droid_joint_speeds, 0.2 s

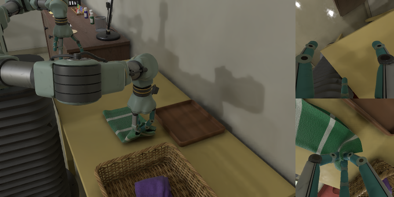R joints 108 55 -121 101 -108 87 -77, 486 -345 63, 0 0 -100, 7 -100 0, 4, tips 0 -20 143, 5 -2 146, -4 1 144. L joints 91 70 -84 132 -124 117 26, 351 322 114, 0 0 -100, 100 6 0, 142, tips 0 83 146, 71 -41 147, -71 -41 147. Torso joints 255. Base. Camera 191 -984 634, 37 76 -53, 91 -42 3

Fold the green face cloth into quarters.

[0.21, -0.28, 0.18, 0.15, 0.12, 0.28, 0.28, 0.86, 0.000, 0.000, 0.000, 0.000, 0.000, 0.000, 0.000, 0.000, 0.000, 0.00, 0.00, 0.00, 0.00, 0.00, 0.00, 0.00, 0.00, 0.000, 0.000, 0.000, 0.000, 0.000, 0.000, 0.000, 0.000, 0.000, 0.000, 0.000, 0.000, 0.00]
